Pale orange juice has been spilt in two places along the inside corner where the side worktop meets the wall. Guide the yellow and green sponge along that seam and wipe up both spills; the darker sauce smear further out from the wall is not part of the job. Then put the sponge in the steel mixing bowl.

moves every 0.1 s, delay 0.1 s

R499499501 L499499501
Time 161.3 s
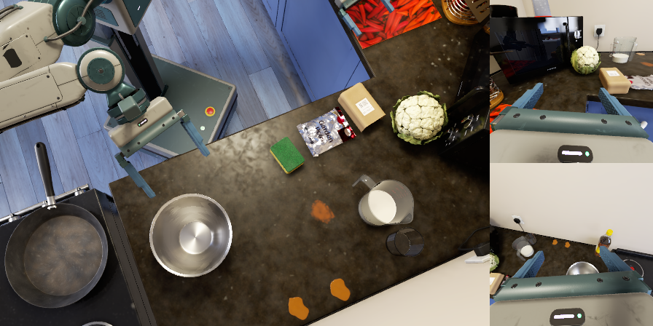C576 R470684292552553434424494436110e357651296 L597782431559519422419515443110e482788507

R502502501500498500500
R508507501501495501500
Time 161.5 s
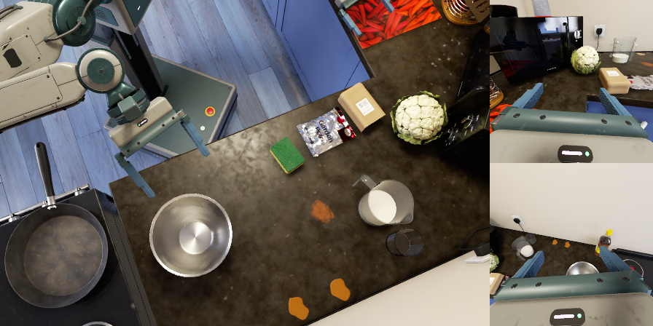C576 R470684292552553434424494436110e357651296 L597782431559519422419515443110e482788507

R517516501502490502500
R525526501503486503500
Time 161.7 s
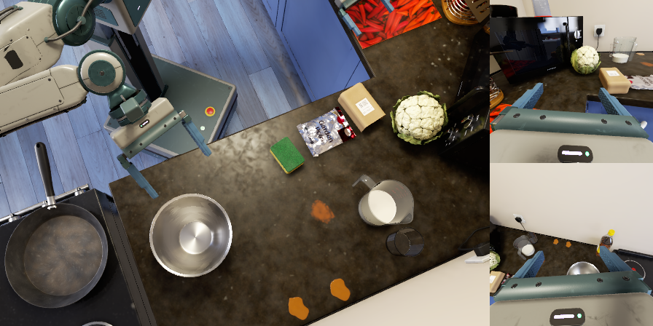C576 R472686292554554435426494433110e358653295 L597782431559519422419515443110e482788507

R530535503504482503500
R533540505505479503500 L500499500
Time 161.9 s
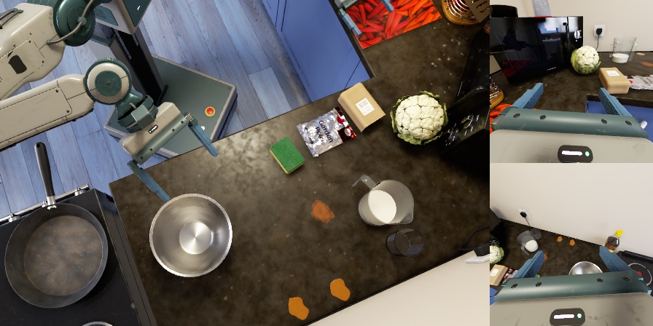C576 R476691293558556441432494427110e360658291 L597782431559519422419515443110e482788507

R530540507505479503500
R526535508504482503500e525589480
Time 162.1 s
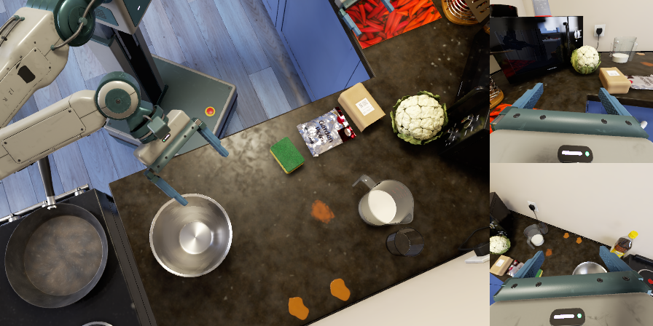C576 R482698293564559451442495419110e364672285 L597782431559519422419515443110e482788507

R522530509502484502500e523569489
R521530512502484502500e522563495
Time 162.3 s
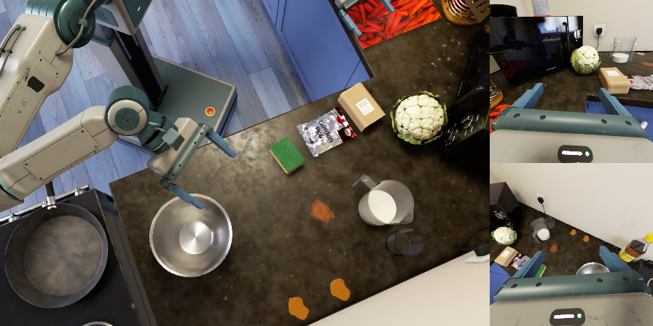C576 R487704294567562459451497413110e368687281 L597782431559519422419516443110e482788507

R524536515502482502500
R527542517503479502500
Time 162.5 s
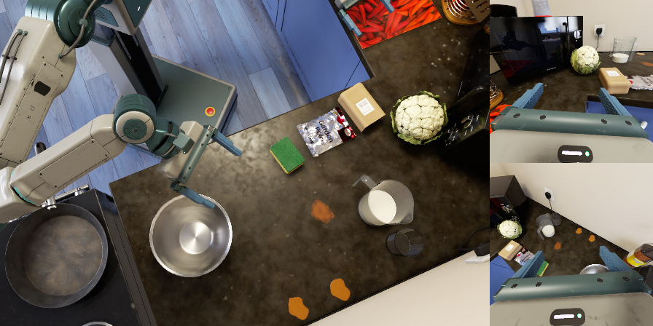C576 R491709296570563466459497409110e372698280 L597782431559519422419515443110e482788507

R530547518504477502500
R531549518504477502500
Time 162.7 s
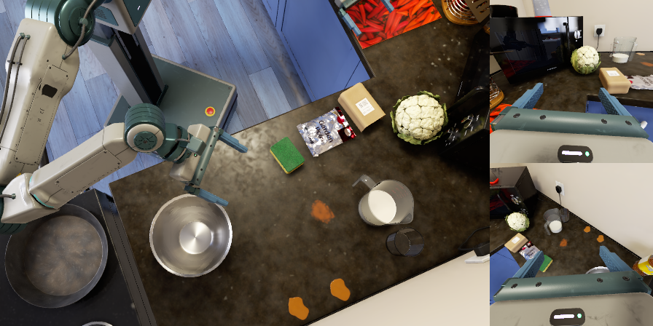C576 R496717299573564476471498404110e376710280 L597782431559519422419515443110e482788507

R531550521503477501500
R530551523503477501500
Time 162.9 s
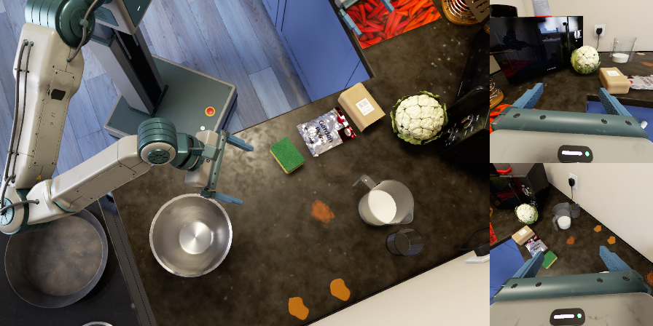C576 R501725301575565488484500401110e381724283 L597782431559519422419515443110e482788507

R530552526502477500500
R529553527502477500500
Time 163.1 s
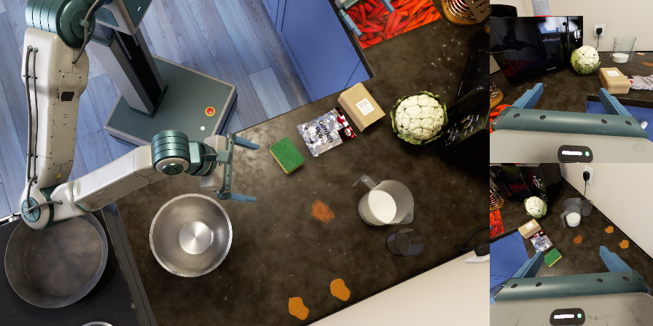C576 R506734305575566499497502400110e387739287 L597782431559519422419515443110e482788507

R528554529502477499500
R526555529502477498500
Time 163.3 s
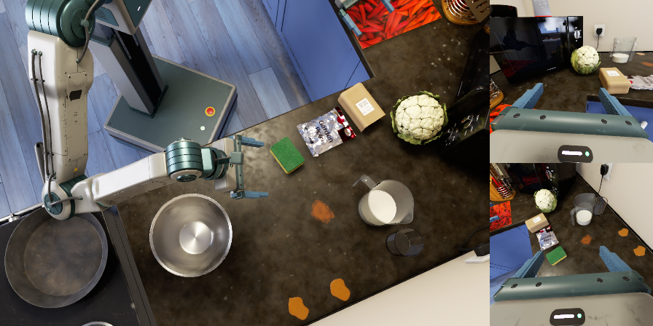C576 R511743309575566510511503401110e392752294 L597782431559519422419515443110e482788507

R524556530501478497500
R522556531501479496500
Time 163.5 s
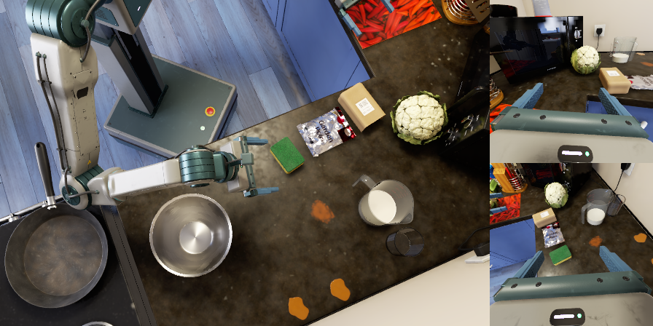C576 R516753314573565521524504403110e398763302 L597782431559519422419515443110e482788507

R520556533500480496500
R517555533500481496500
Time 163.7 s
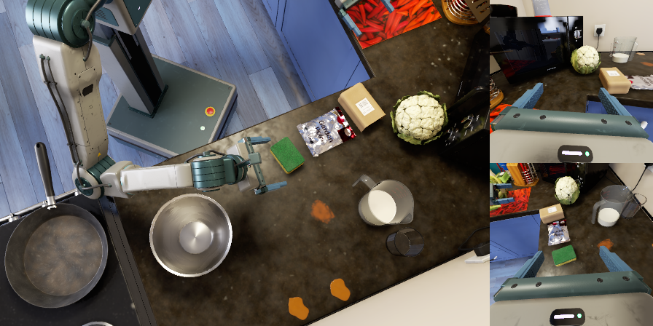C576 R520763319572563530536504407110e401771311 L597782431559519422419515443110e482788507

R514552532500482495500
R510545528500485495500
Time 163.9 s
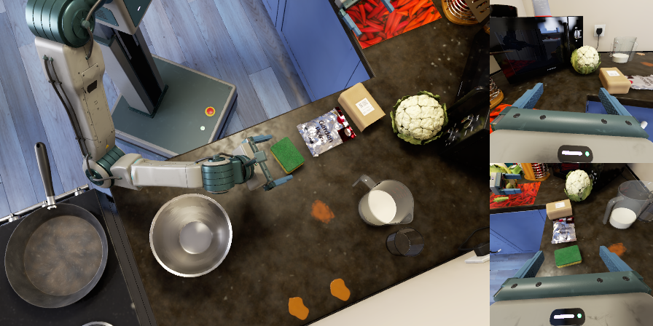C576 R523773325569561538546503411110e405777319 L597782431559519422419515443110e482788507

R507535522500489495500
R503523515499493496500
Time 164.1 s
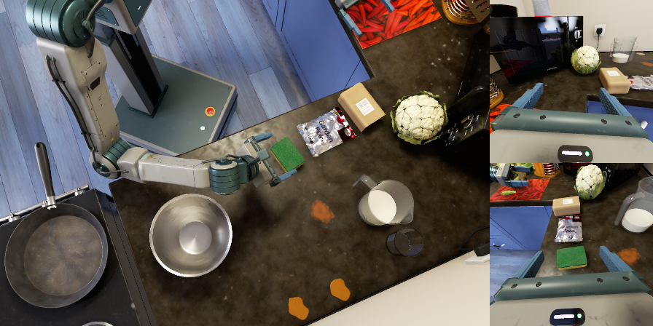C576 R525780330567559544554502416110e407782326 L598782431559519422419515443110e482788507

R501511508
R499504503500498499500
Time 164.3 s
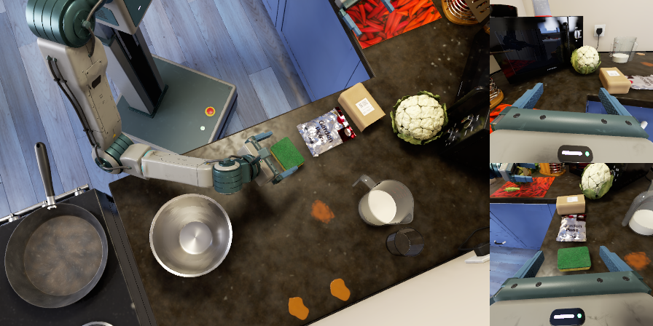C576 R526784332567557547557500418110e407784330 L597782431559519422419515443110e482788507

hold
R499499500
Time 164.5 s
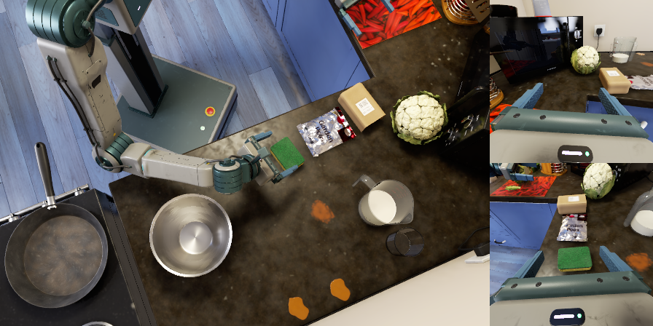C576 R526785332567557547558500419110e407784331 L597782431559519422419515443110e482788507

hold
hold
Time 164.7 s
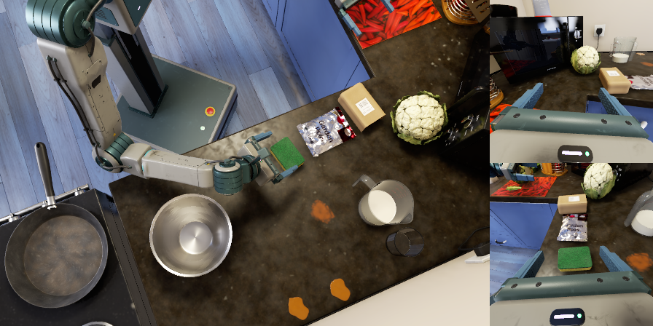C576 R526785332567557548558500419110e407784331 L597782431559519422419515443110e482788507

hold
R499498501
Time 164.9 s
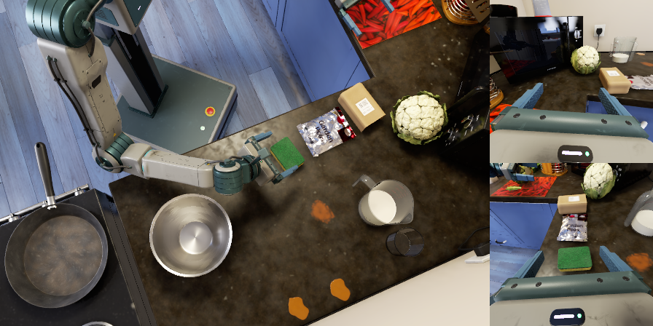C576 R526785332567557548558500419110e407784331 L597782431559519422419515443110e482788507

R498497501
hold
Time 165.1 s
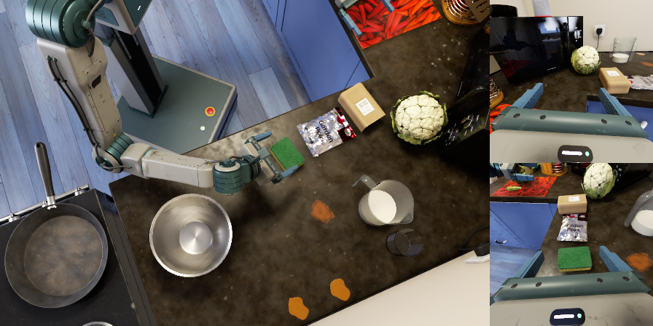C576 R526785332567557548558500419110e407784331 L597782431559519422419515443110e482788507

hold
hold
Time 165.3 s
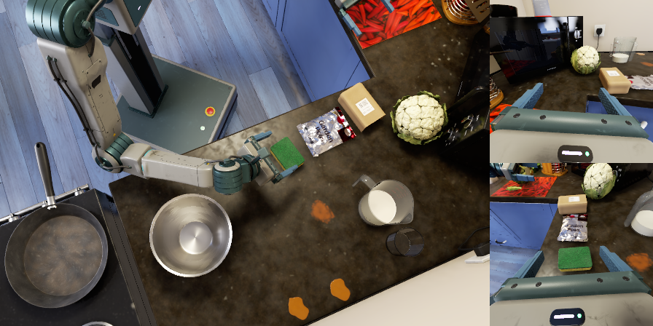C576 R526785332567557548558500419110e407784331 L597782431559519422419515443110e482788507

R502504502
R506511504
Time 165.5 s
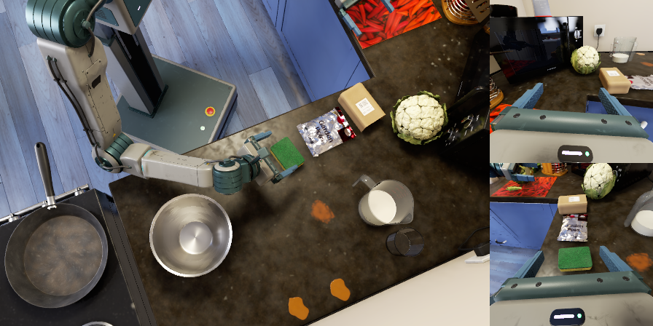C576 R526785332567557548558500419110e407784331 L597782431559519422419515443110e482788507

R511521507
R514529510
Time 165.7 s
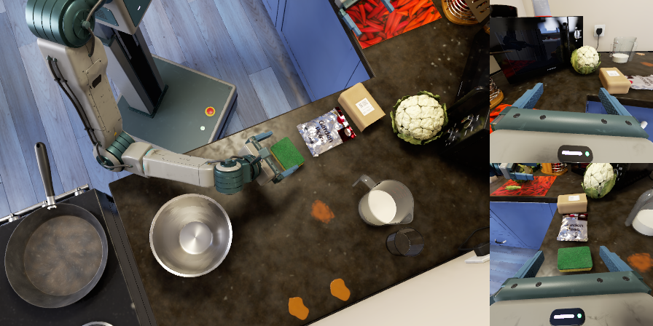C576 R527787333567557548558500419110e408785332 L597782431559519422419515443110e482788507

R515534510
R513535510
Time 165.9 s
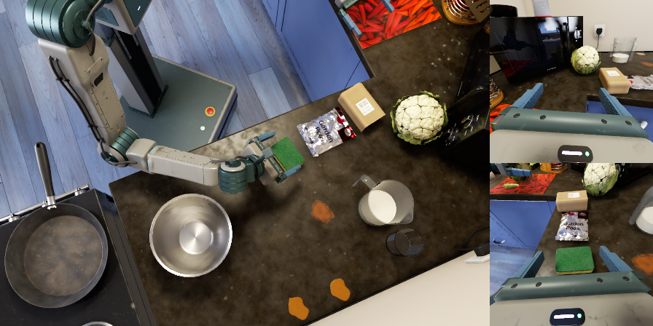C576 R529792335567557548558500419110e410786336 L597782431559519422419515443110e482788507

R510532507
R506527505
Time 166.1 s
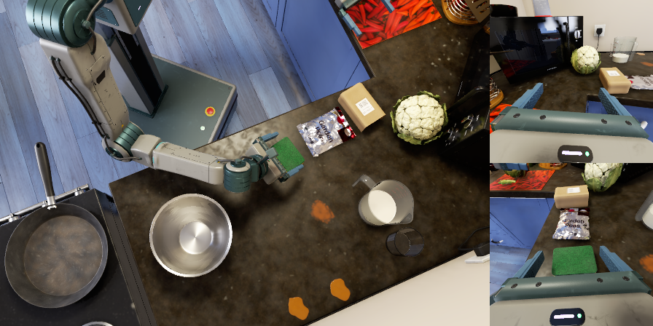C576 R532798336567557548558500419110e412788340 L598782431559519422419515443110e482788507

R503519502
R501512501
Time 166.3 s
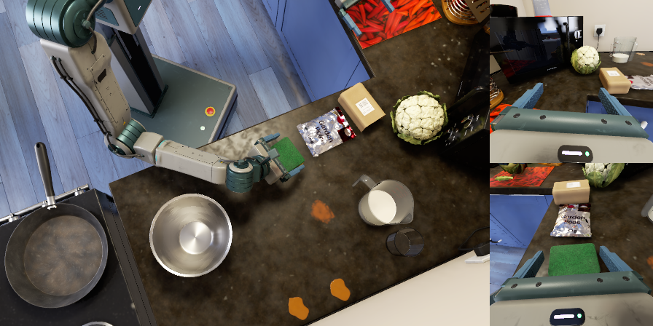C576 R533803337567557548558500419110e413789343 L597782431559519422419515443110e482788507

R499506501
hold
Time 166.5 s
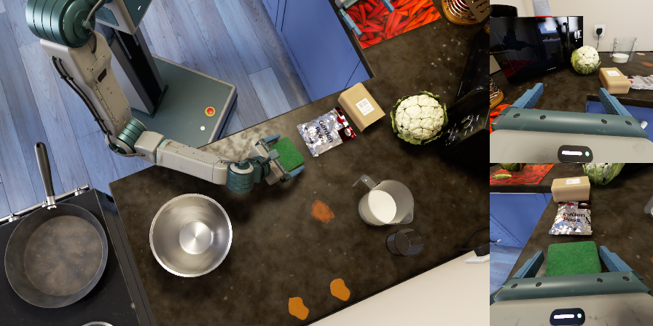C576 R533805337567557548558500419110e413789344 L597782431559519422419515443110e482788507

hold
R499499500500500500473
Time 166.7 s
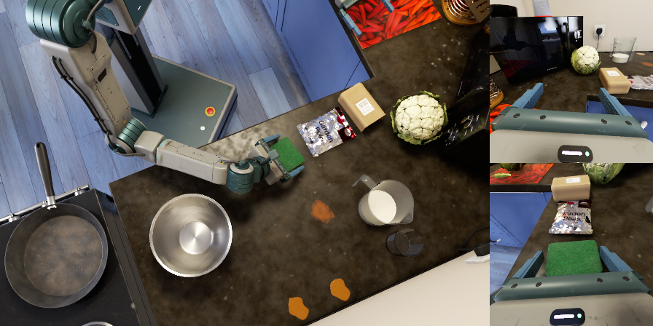C576 R533806337567557548558500419110e413789344 L597782431559519422419515443110e482788507

hold
hold
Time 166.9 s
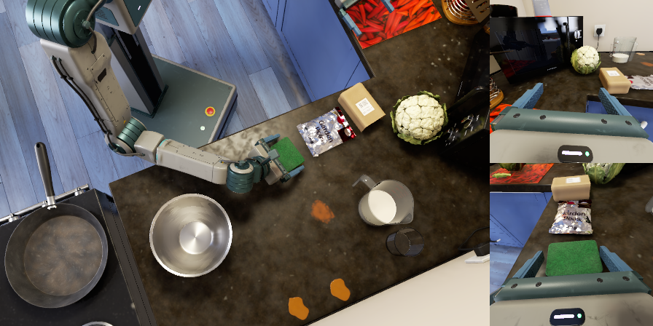C576 R533806337567557548558500419110e413789344 L597782431559519422419515443110e482788507

hold
hold
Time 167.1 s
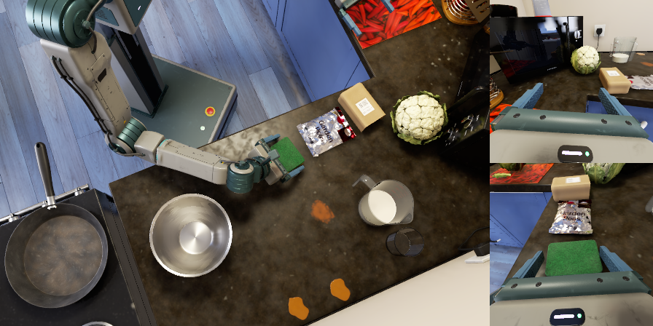C576 R533806337567557548558500419100e413789344 L597782431559519422419515443110e482788507

hold
hold
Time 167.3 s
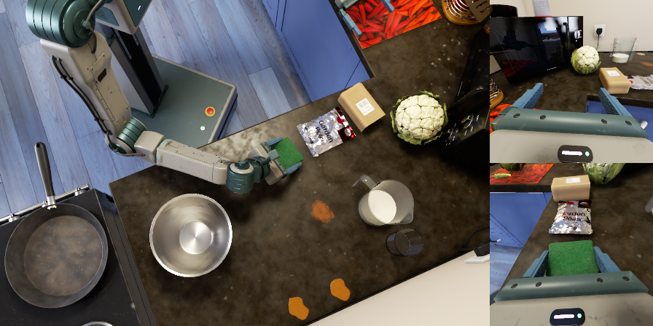C576 R533806337567557548558500419084e413789344 L597782431559519422419515443110e482788507

hold
hold
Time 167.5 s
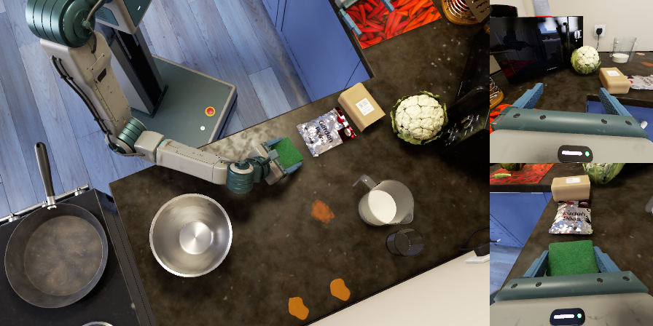C576 R533806337567557548558500419084e413789344 L597782431559519422419515443110e482788507

hold
R499500500
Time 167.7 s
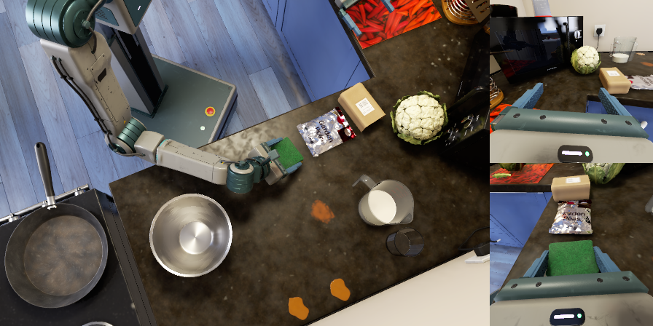C576 R533806337567557548558500419084e413789344 L597782431559519422419515443110e482788507

hold
hold
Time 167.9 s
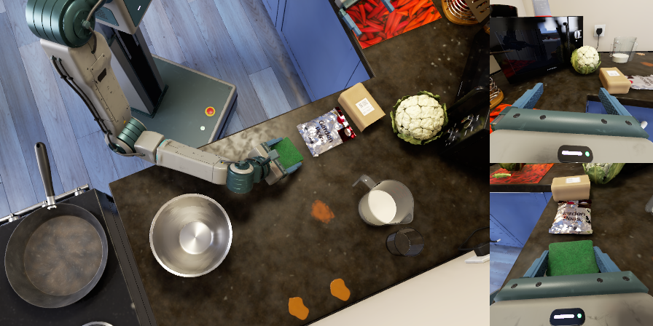C576 R533806337567557548558500419084e413789344 L597782431559519422419515443110e482788507

R499490500
R499481500
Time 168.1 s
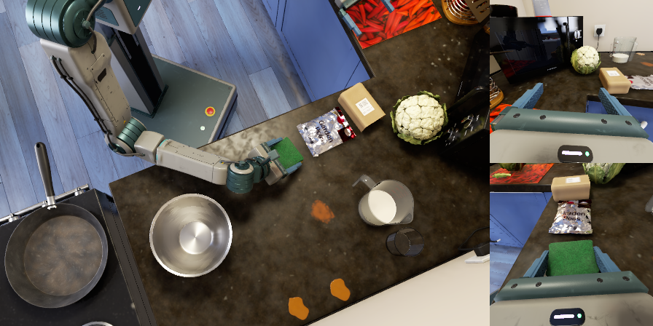C576 R533806337567557548558500419084e413789344 L597782431559519422419515443110e482788507

R499472500
R501469500500500499497
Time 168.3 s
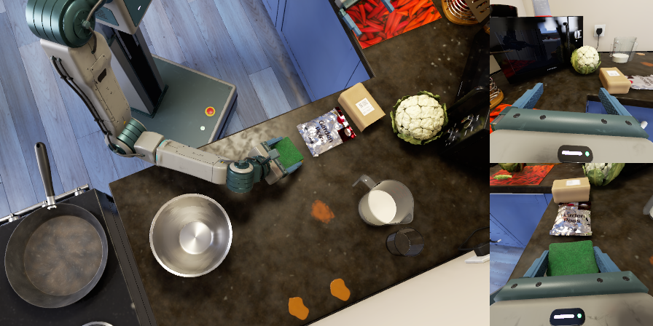C576 R533803337567557548558500419084e413789343 L597782431559519422419515443110e482788507

R506471501500502496496
R513475501501505492508
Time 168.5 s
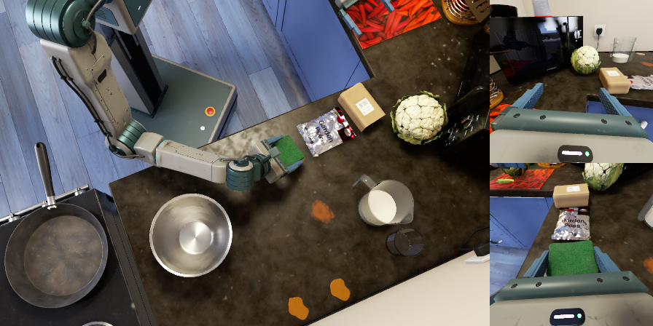C576 R533798337567557548558500419084e414789342 L597782431559519422419515443110e482788507

R521477500502508486500
R526476498504510482500
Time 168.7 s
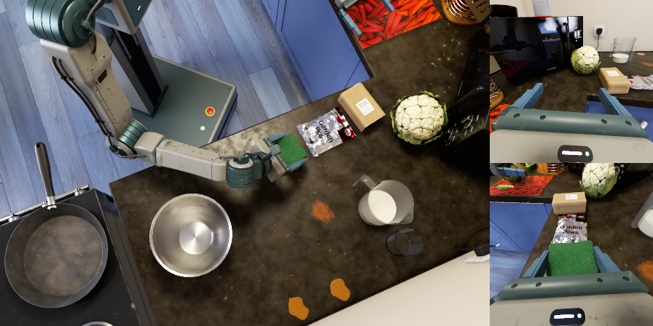C576 R536794337571553546556498417084e415788342 L597782431559519422419515443110e482788507

R529475494504511480500
R528474490504512480500
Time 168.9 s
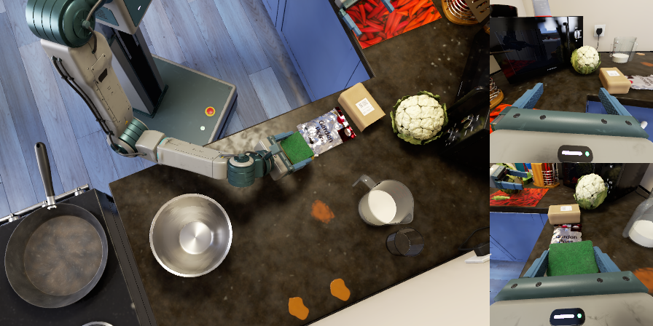C576 R541790337579544543550494414083e415789343 L597782431559519422419515443110e482788507

R527474486504512480500
R526473483504513480500
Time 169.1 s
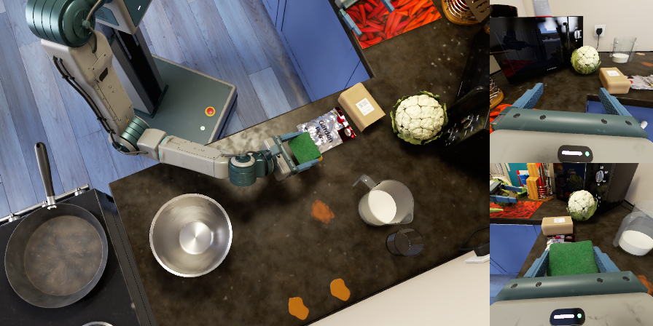C576 R546786335586534538543490410083e416789345 L597782431559519422419515443110e482788507

R524473479505514480500
R522473475504514481500
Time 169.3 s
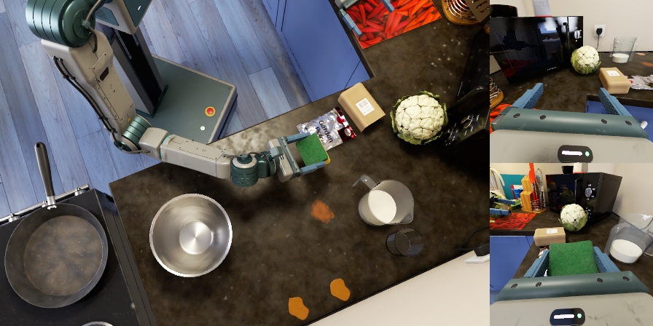C576 R550782332592523532535488407083e417789346 L597782431559519422419515443110e482788507

R520473471504515482500
R518473467504516483500
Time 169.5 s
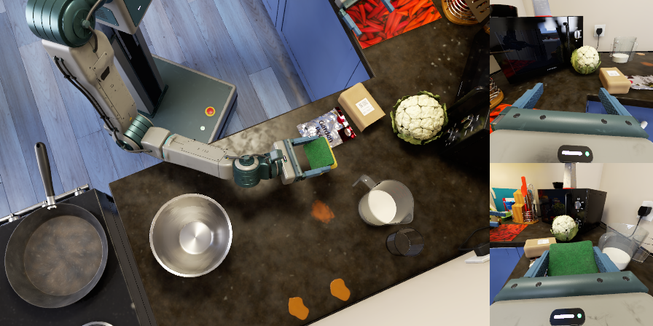C576 R554777328596512525526487404083e418790347 L597782431559519422419515443110e482788507

R516473463504517483500
R514473461504518484500
